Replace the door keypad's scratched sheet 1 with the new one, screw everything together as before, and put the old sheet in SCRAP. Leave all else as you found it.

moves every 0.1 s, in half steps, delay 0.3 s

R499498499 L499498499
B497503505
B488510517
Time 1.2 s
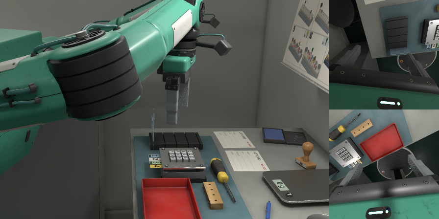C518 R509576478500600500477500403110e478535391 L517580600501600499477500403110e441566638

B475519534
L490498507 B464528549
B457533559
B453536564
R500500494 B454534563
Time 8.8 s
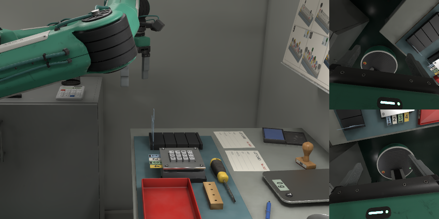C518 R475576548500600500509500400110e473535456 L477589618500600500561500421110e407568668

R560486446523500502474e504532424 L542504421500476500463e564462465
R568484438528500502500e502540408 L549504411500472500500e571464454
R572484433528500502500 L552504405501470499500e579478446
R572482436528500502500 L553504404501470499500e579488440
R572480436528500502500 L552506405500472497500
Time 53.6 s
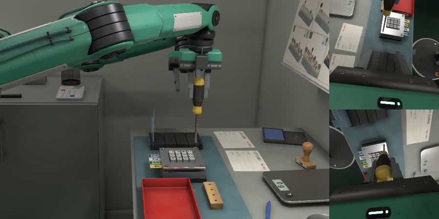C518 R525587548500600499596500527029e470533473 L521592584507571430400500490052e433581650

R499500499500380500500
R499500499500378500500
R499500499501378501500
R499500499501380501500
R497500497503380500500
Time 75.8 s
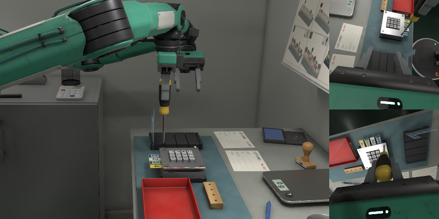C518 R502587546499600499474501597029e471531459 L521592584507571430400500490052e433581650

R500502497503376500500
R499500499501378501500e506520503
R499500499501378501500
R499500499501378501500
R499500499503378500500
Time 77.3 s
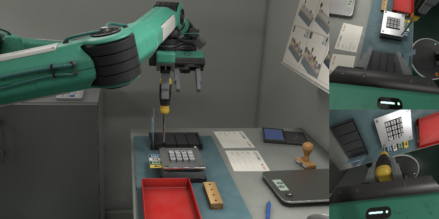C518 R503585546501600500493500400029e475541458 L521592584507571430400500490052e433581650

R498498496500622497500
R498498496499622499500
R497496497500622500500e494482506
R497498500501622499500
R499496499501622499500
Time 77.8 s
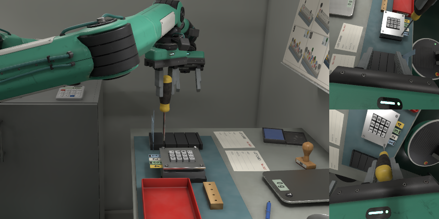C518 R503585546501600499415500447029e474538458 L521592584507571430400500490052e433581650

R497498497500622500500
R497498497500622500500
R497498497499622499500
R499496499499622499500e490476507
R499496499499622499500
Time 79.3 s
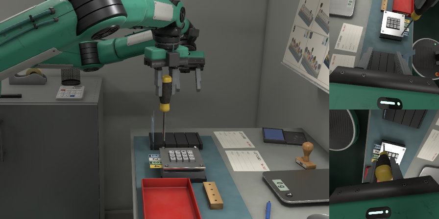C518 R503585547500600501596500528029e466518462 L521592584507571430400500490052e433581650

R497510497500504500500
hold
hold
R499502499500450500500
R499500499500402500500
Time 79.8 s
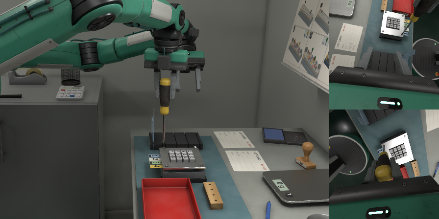C518 R503587547500600501599500485029e465516462 L521592584507571430400500490052e433581650

R497500497501380501500
R498502496501378501500
R497500497501376501500
R499500499500376500500
R499500499500378500500e511530500
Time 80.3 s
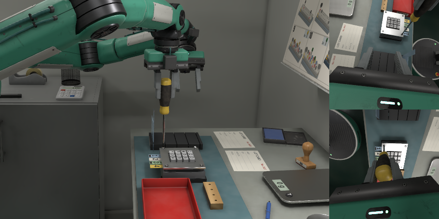C518 R502587547500600500592500539029e467521461 L521592584507571430400500490052e433581650

R500502497501378501500
R498500496501378501500
R498500496501376501500
R500500497501376501500
R500500497501378501500e507524501
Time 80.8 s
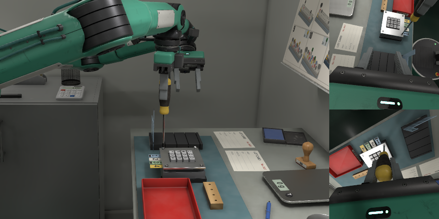C518 R502587547499600499507501600029e470528460 L521592584507571430400500490052e433581650

R500500497503378500500
R497500497503378500500
R499500499503378500500
R499500499501378501500
R499500499501376501500
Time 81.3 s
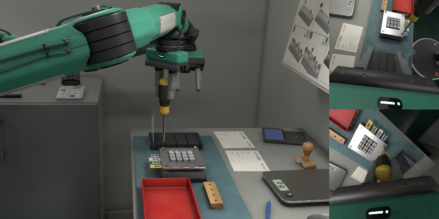C518 R503587546499600498414500551029e472534459 L521592584507571430400500490052e433581650

R499500499501376501500
R500500497501378501500e504516498
R500500497501378501500
R499500499501378501500
R499500499501386501500
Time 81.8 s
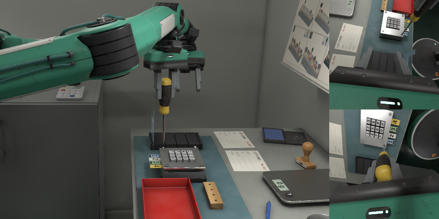C518 R503587546501600498422499437029e474540459 L521592584507571430400500490052e433581650

R499492499501428501500
R499484499503480500500
R497484497501544499500
R497490497499594499500
R497496497499618499500
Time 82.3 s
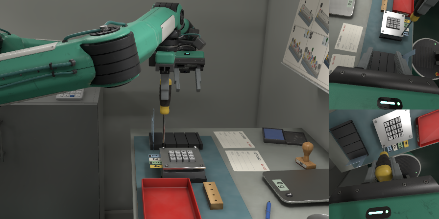C518 R503586546501600499498499400029e475542458 L521592584507571430400500490052e433581650

R499498499501620499500e496482507
R497498497501620499500
R498496496500622500500
R497496497500622500500
R499498499500622497500
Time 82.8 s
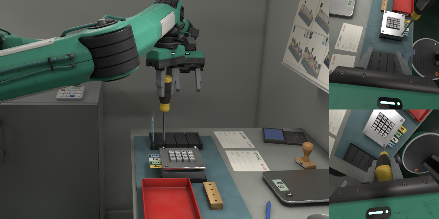C518 R503585546501600499422500438029e474537459 L521592584507571430400500490052e433581650

R497498500500622497500
R497498497500622500500e493480504
R497498497500622500500
R497498497499622499500
R499496499500622497500
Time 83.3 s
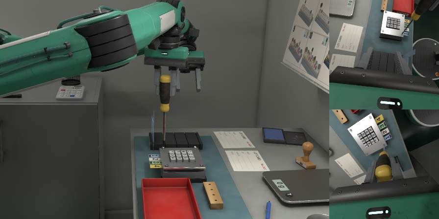C518 R503585546500600499405500532029e472534459 L521592584507571430400500490052e433581650

R499496499501622499500
R499496499500622500500
R497498497500622500500
R499498499499622499500
R497498497499622499500e486470512
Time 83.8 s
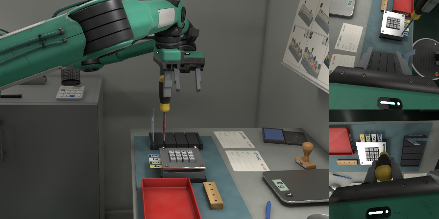C518 R503585546499600500497500600029e470527459 L521592584507571430400500490052e433581650

R499498499500622500500
R497496497501620499500
R498496496500622500500
R499498499500614500500
R499506499500572500500
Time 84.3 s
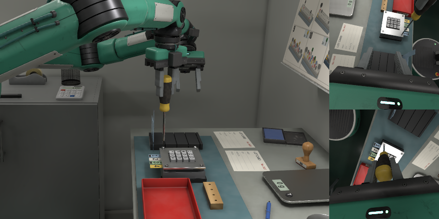C518 R503585547500600501588500548029e466519461 L521592584507571430400500490052e433581650

R497514497499528499500
R497512497
hold
hold
R499500499500450500500
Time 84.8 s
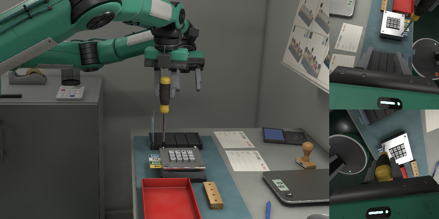C518 R503586547501600501599500485029e464516462 L521592584507571430400500490052e433581650

R499500499501402501500
R498502496501380501500
R498502496501380501500
R497502497501378501500
R499502499500378500500
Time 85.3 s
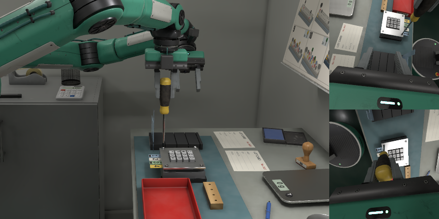C518 R503587547500600500596500528029e467520461 L521592584507571430400500490052e433581650

R499502499500378500500e511528500
R500502497501378501500
R500502497501378501500
R498502496503378500500
R498502496503378500500
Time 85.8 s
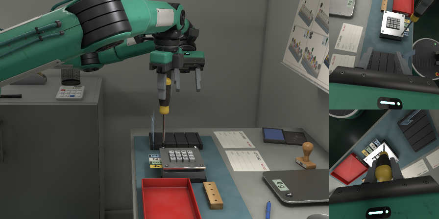C518 R502587547499600499520501598029e470527460 L521592584507571430400500490052e433581650

R500502497501378501500
R500502497501378501500
R499502499501376501500
R499500499503376500500e506520500
R499500499503378500500
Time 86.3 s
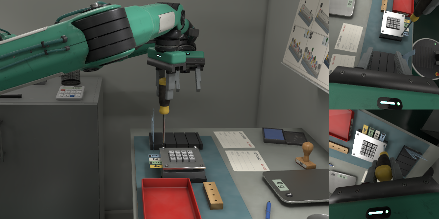C518 R503587546499600499422500563029e472534459 L521592584507571430400500490052e433581650

R499500499501378501500
R499500499501378501500
R500500497501380501500
R500500497501388501500
R499500499503428500500
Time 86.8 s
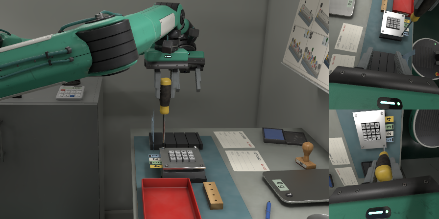C518 R503587546500600498409499459029e474538459 L521592584507571430400500490052e433581650

R497500497503470500500
hold
R499500499
hold
R499490499
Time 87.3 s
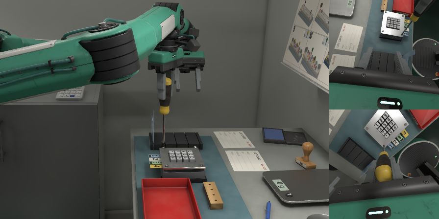C518 R503587546501600499452499412029e474541458 L521592584507571430400500490052e433581650

R499480499500508500500
R498480496500548500500
R497488492501592499500e496480499
R498494484500614497500
R500494480499618499500
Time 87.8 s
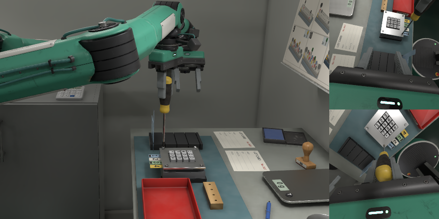C518 R503585546501600499447499415029e474539459 L521592584507571430400500490052e433581650

R499496475500618500500
R501494470501618499500
R502492463501618499500
R499494460500618500500e492476470
R500496459500620500500
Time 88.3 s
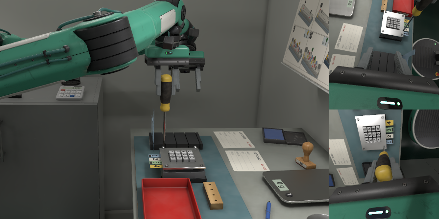C518 R503584542500600499400500501029e473534454 L521592584507571430400500490052e433581650

R502494458499620499500
R502496455499618499500
R502498455500618500500
R502500458500618500500
R502500460500618500500e485474475
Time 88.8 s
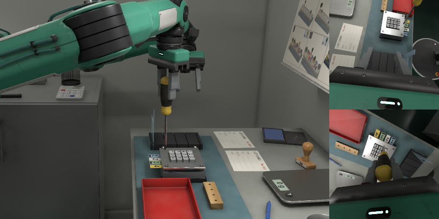C518 R504583532499600500453500588029e470528444 L521592584507571430400500490052e433581650

R501500465499618499500
R501500467499618499500
R499500472500618500500
R499500477500618500500
R500498483500618500500
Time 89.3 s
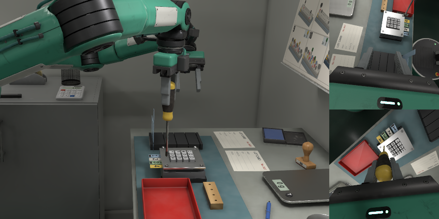C518 R505583522500600501555500583029e466521437 L521592584507571430400500490052e433581650

R498500490499610499500e485468510
R498498493499572499500
R498496496500528500500
hold
hold
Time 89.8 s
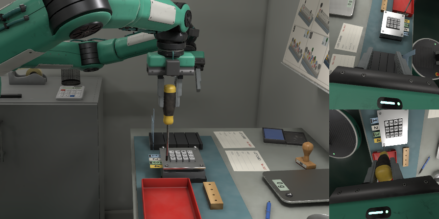C518 R505584518501600500600499497029e462513436 L521592584507571430400500490052e433581650

R499508501
R497516506
R497520506
R499516501500492500500
R499508499500452500500
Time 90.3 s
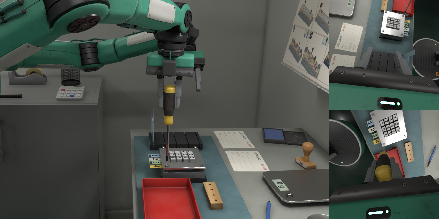C518 R505585518500600501600500492029e462514437 L521592584507571430400500490052e433581650

R497502497501408501500
R497502497501382501500
R497502497501376501500
R500502497501376501500
R500502497501378501500e514534494
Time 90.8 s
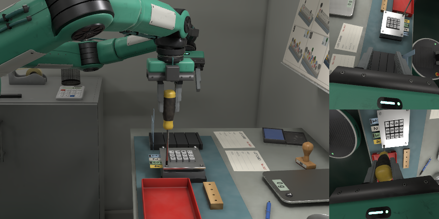C518 R505588519500600500597500525029e464518436 L521592584507571430400500490052e433581650

R500502497503378500500
R497502497503376500500
R499502499503376500500
R499502499503376500500e510530496
R500502497503378500500
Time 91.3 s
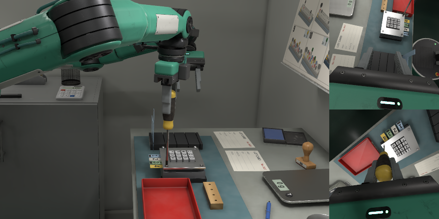C518 R505588519499600499511501599029e468528434 L521592584507571430400500490052e433581650

R499502499503378500500
R500502497503376500500
R500502497503376500500e507524496
R500502497504376501500
R500502500503376500500
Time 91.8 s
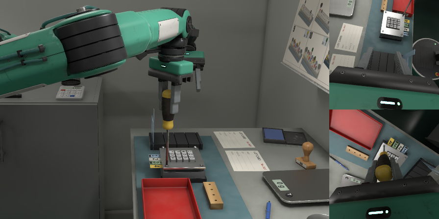C518 R505587519499600498423501564029e470533434 L521592584507571430400500490052e433581650

R500502500503376500500
R500502500503376500500e506522497
R499502499504378501500
R497502500503378500500
R497502500501376501500
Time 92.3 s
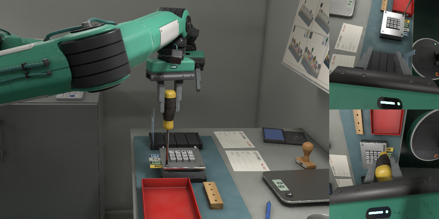C518 R505587518500600498414499450029e472539433 L521592584507571430400500490052e433581650

R499502501501384501500e503518497
R499502499501426501500
R499502499501470501500
hold
hold
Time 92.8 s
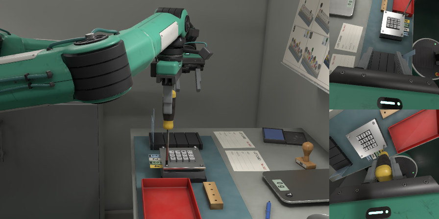C518 R505587518502600498493499400029e473542432 L521592584507571430400500490052e433581650

R496494499503500500500
R496486499503508500500
R497484500501548499500
R499490499501594499500
R497496497500616500500
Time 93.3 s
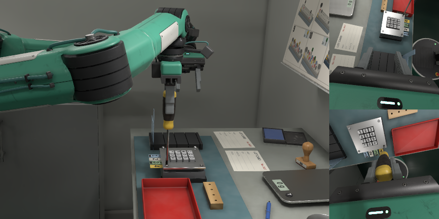C518 R505587518502600499505499400029e473542432 L521592584507571430400500490052e433581650

R498498496500620500500e497482506
R497498497499622499500
R497496497500622497500
R497498500501622499500
R499498499500622500500e494482506
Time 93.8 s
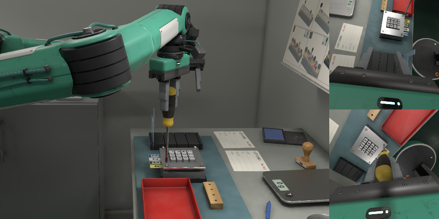C518 R505586518501600498427500432029e472537433 L521592584507571430400500490052e433581650

R497498497500622500500
R497498497499622499500
R497498497499622499500
R499498499500622497500e493476507
R499496499501622499500
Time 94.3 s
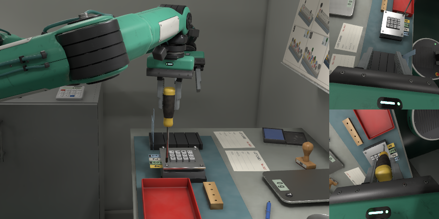C518 R505586519499600499403500525029e470534433 L521592584507571430400500490052e433581650

R499496499501622499500
R497498497500622500500
R499498499499620499500e490472510
R499498499499622499500
R499496499500622500500
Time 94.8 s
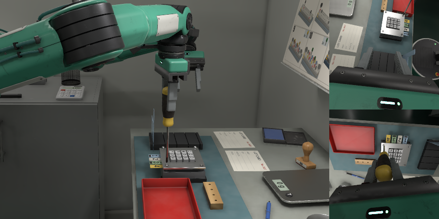C518 R505586519499600500478500598029e468528433 L521592584507571430400500490052e433581650

R499498499500622500500
R499498499500622500500
R499498499499622499500e485466516
R497498497499612499500
R497506497500572500500
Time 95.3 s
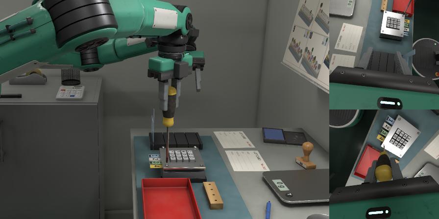C518 R505586519499600501584500554029e464519435 L521592584507571430400500490052e433581650

R498514496501528499500
R500512497
hold
R499502499500500500500
hold
